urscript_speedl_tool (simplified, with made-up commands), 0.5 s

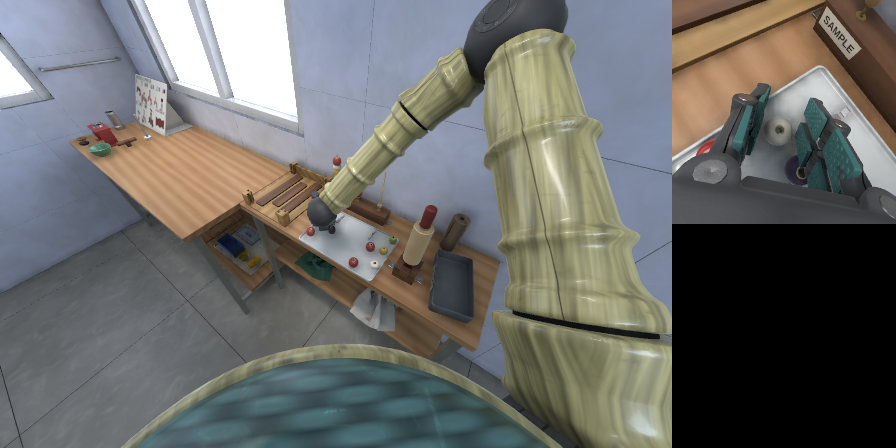R -47 605 612, -4 76 64, 100 -1 7, 40. Head -6 46. Camera 642, 0 72 70, 100 0 0

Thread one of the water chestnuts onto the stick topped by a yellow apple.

speedl(in_tool([0.015, 0.002, -0.016, 0.00, 0.00, 0.00]), a=5)
rq_move(199)
set_head([0.00, 0.00])
